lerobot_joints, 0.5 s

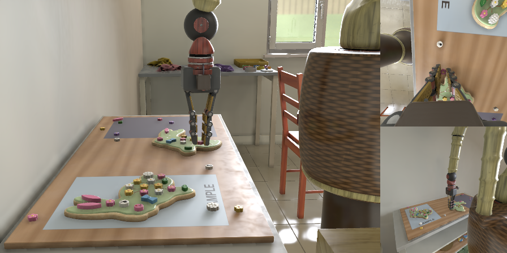R joints -22 19 46 102 3 12 -99, 430 169 72, 0 1 -100, 87 49 1, 14. Torso joints 368. Base. Camera 119 1092 353, 33 -91 -25, -94 -34 -1
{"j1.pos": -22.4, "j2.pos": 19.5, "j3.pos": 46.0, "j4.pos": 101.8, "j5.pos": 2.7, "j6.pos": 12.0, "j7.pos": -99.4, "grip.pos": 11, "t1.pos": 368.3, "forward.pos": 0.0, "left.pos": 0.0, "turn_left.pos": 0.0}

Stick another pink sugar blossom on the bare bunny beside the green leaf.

{"j1.pos": -14.9, "j2.pos": 22.7, "j3.pos": 44.3, "j4.pos": 97.3, "j5.pos": 0.3, "j6.pos": 14.9, "j7.pos": -111.1, "grip.pos": 8, "t1.pos": 368.2, "forward.pos": 0.0, "left.pos": 0.0, "turn_left.pos": 0.0}
